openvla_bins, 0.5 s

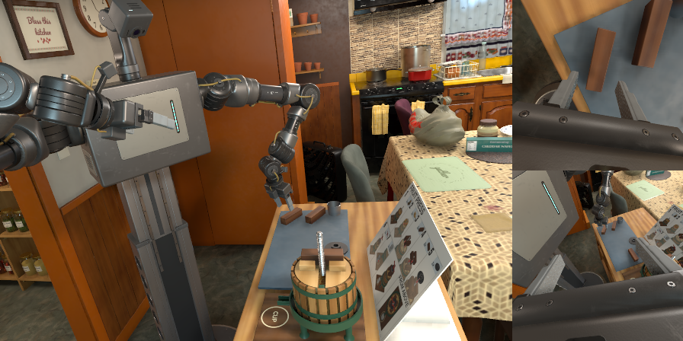R -241 -99 776, 44 9 89, 90 -4 -44, 110. L 123 151 1474, 34 79 51, 68 17 -72, 58. Base. Camera 1546, -14 -93 -35

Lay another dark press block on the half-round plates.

128 128 128 128 128 128 255 136 156 141 127 128 128 102 128 128 128
